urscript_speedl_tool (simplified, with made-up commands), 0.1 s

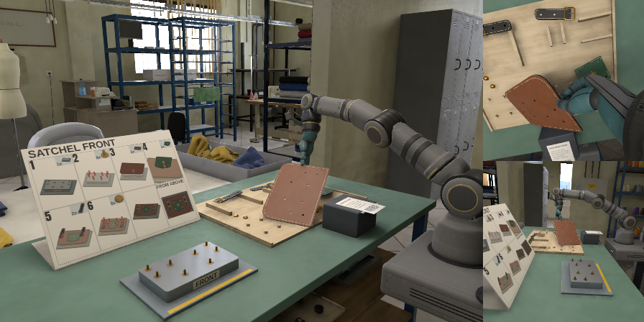R 201 302 1187, -23 50 -83, 13 86 49, 2, tips 14 43 102, 16 54 106, 4 60 106. Base. Camera 450, 0 24 97, 100 1 0

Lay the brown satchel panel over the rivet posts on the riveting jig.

speedl(in_tool([-0.024, -0.041, 0.021, -0.19, -0.54, -0.32]), a=5)
rq_move(255)
set_thumb([0.000, 0.000, 0.000])
set_index([0.001, -0.017, -0.010])
set_middle([0.005, -0.027, -0.012])
set_base([0.000, 0.000, 0.00])
